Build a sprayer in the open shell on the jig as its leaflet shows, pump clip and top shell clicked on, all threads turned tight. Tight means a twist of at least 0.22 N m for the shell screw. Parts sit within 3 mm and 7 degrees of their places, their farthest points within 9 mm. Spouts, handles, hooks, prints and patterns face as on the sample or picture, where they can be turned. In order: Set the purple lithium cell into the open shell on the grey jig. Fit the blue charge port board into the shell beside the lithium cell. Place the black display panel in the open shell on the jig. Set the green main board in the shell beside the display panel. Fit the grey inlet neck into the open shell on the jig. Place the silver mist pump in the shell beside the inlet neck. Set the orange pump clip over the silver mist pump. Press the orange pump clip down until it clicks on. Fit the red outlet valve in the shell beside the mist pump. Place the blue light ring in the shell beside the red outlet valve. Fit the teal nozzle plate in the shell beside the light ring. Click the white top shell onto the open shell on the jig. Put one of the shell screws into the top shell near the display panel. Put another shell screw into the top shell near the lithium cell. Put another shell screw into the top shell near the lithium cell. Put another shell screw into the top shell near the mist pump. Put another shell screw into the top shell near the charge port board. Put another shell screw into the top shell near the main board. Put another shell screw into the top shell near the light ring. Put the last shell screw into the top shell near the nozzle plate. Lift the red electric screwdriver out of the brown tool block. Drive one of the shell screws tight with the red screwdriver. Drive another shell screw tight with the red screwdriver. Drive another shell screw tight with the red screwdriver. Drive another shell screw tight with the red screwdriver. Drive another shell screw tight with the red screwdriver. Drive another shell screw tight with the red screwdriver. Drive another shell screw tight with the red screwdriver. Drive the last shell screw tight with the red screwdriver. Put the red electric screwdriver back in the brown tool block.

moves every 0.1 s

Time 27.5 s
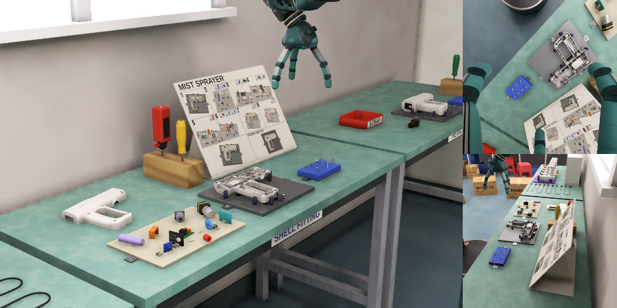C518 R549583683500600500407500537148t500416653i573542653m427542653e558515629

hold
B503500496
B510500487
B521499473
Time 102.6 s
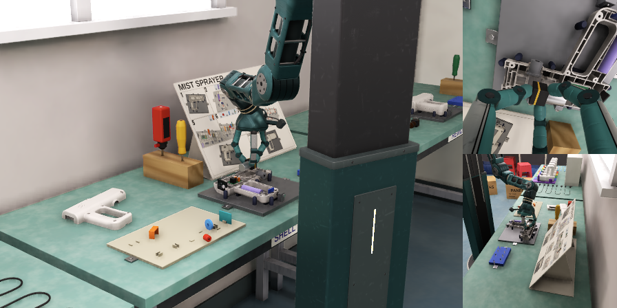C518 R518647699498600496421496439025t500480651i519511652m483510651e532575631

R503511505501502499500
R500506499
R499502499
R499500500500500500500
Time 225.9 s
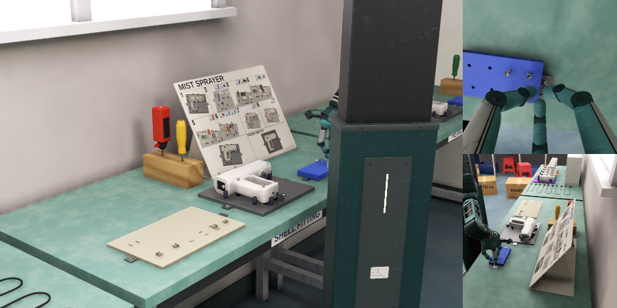C518 R585656742500600500587501549012t500486652i512507652m487507653e593577689

R501510500
hold
hold
hold
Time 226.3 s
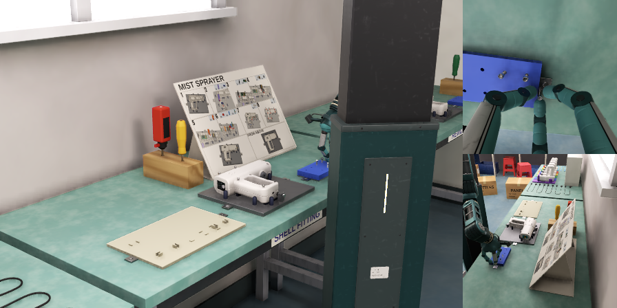C518 R585659742500600500587500550012t500486652i512507652m487507653e593577690

R500500501t500502500i498499500m503498500
Rt500504500i496497500m505497500
Rt500504500
Rt500504501i495497500m505497500
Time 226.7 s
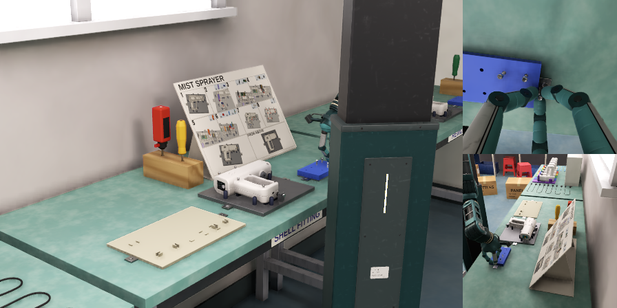C518 R585659742500600500587500550005t500489652i510506653m491505653e593577690

Rt500504501i495497500m505497500
Rt500502499i497498498m504498498
Rt500504497i494496495m507496495
Rt500504496
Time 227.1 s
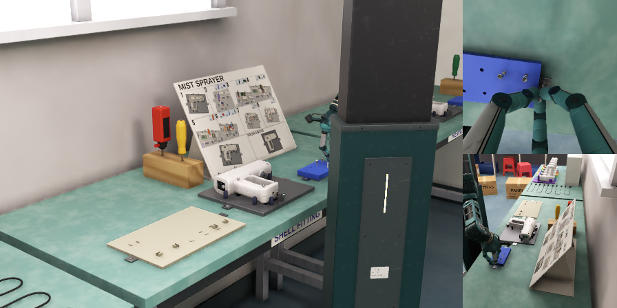C518 R585659742500600500587500550000t500491652i507504652m493504653e593577690

hold
Rt500503498m505497497
R500499500
R500495500i496497498
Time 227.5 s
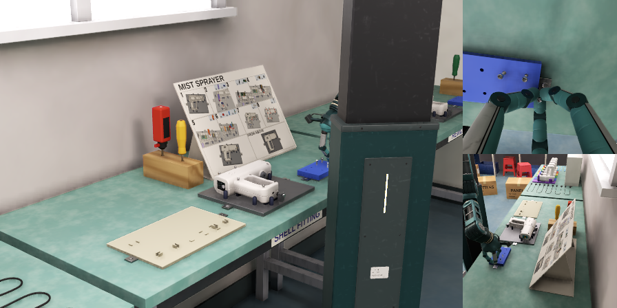C518 R585659742500600500587500550000t500491651i507504651m494504652e593577690

R500490500
R500483500
R500480500i496497498m504497498
R500486499t500502499i497498498m503498498
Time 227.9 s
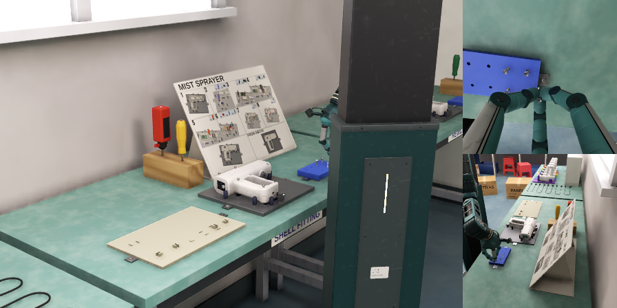C518 R585653742500600500587500550000t500491651i507504652m494504652e592578688

hold
R500499500m503498498
hold
R499498500
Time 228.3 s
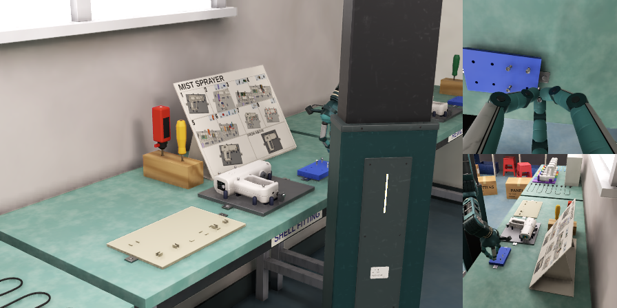C518 R585651742500600500587500549000t500491651i507504652m493504652e592578687

R496492494
R490485486
R479486471
R469491457
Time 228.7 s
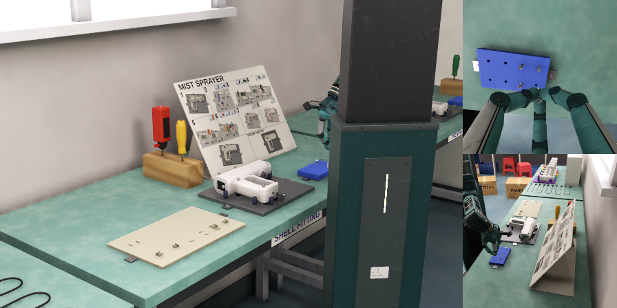C518 R581647736500600500587500549000t500491651i507504652m493504652e591579680

R463494448i497497498m504497497
R462495446t500503499i496497498m504496497
R462495446i496496498m505496497
R463496446i496496497m505496497
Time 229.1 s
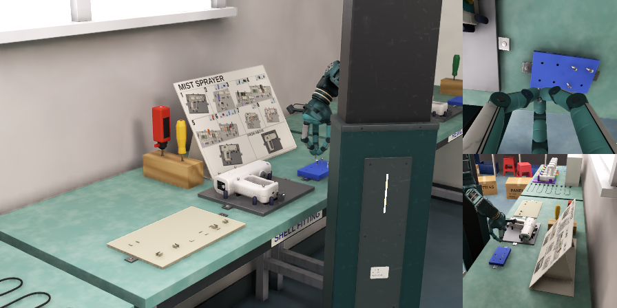C518 R566644714501600500587499550000t500491652i507504652m494504652e592579658

R462495447498500499500i496496497m504496497
R462495447497500497500t500504498i496496497m504496497
R463496449i496496498m504496497
R464497450501500502500i496496498m504496497
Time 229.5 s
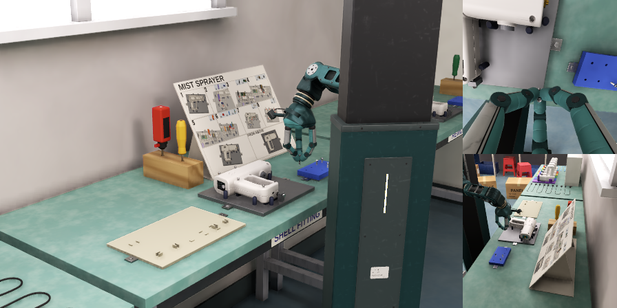C518 R552642692505600498587497550000t500491652i507504652m494504652e604576650

R465497451i496496497m504496497
R465496450501500504500i496496497m504496497
R469502457i496496497m504496497
R475509467500500503500i496496497m504496497
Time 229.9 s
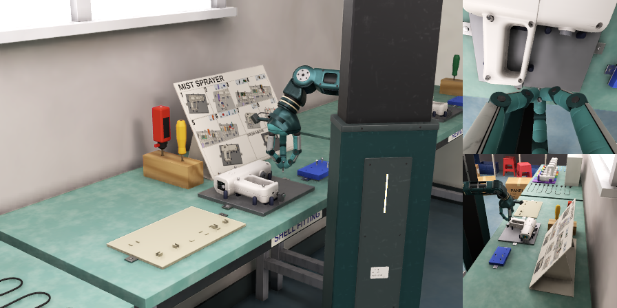C518 R539641672502600500587499550000t500491652i507504652m494504652e615575660

R483513481i497496497m504496497
R492512492i497496498m504496498
R498509498i497496498m504496498
R501506500i496496498m504496497
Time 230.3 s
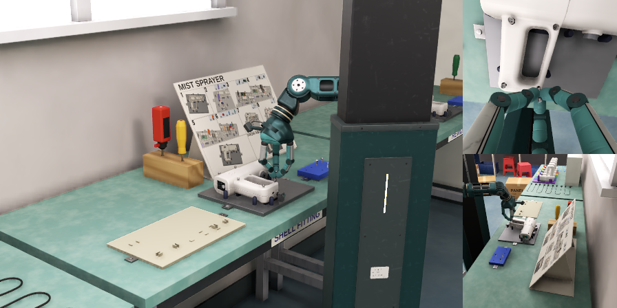C518 R535646667500600500587500550000t500491651i507504652m494504652e614576665

R500504500i496496497m504496497
R500504500i496496497m504496497
R499503500i496496497m504496497
Ri497496498m504496498
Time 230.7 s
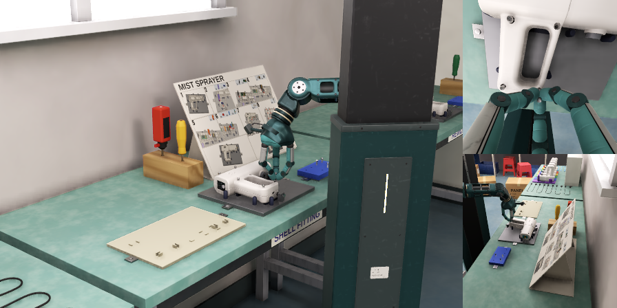C518 R535647667500600500587500550000t500491651i507504651m494504651e614576665

Ri497496498m504496498
R501502501i497496498m504496498
Ri497496498m504496497
Rt500504498i497496498m504496497
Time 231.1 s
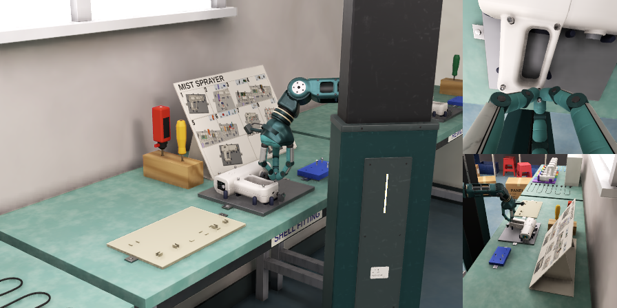C518 R535647667499600500587500550000t500491651i507504651m494504652e614576664

R501500500i497496498m503496498
R501497500i497496498m503496498
R501496500i497496498m503496498
Ri497496498m504496498
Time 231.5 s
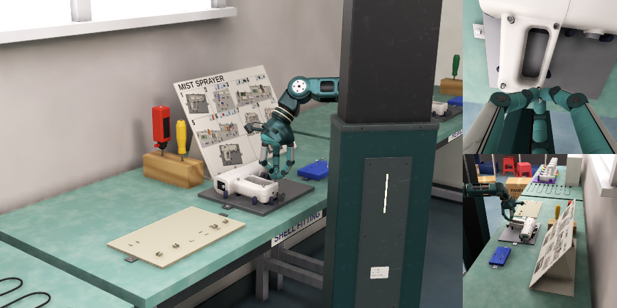C518 R535646667500600500587500550000t500491651i507504651m494504652e614576664

R501502499i497496498m504496498
R500505499i497496498m504496497
R500505500i497495498m504496497
Ri497495498m503496498
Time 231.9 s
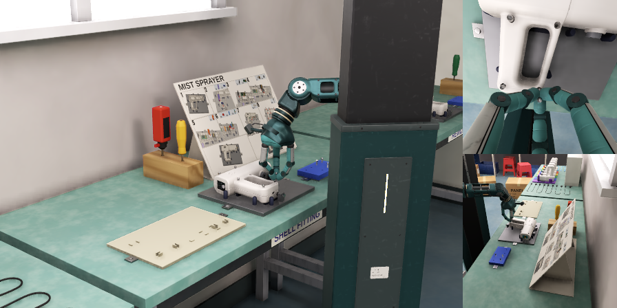C518 R535647667500600500587500550000t500491651i507504652m494503651e614576665

Ri497495498m503496498
Ri497495498m503496498
Ri497495498m503496498
R501500500i497495498m503496498
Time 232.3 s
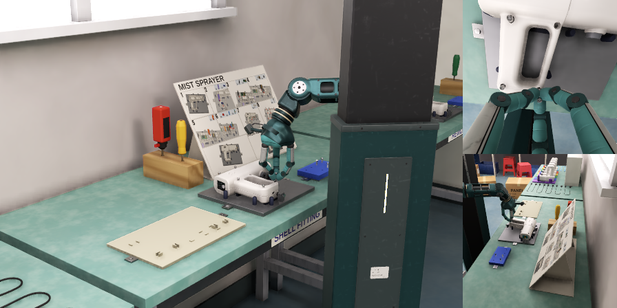C518 R535647667500600500587500550000t500491651i507504652m494504652e614576665

R501497500i497495498m503496498
R500496500i497495498m503496498
R498498501i497495498m503496498
R498502501i497495497m504496497
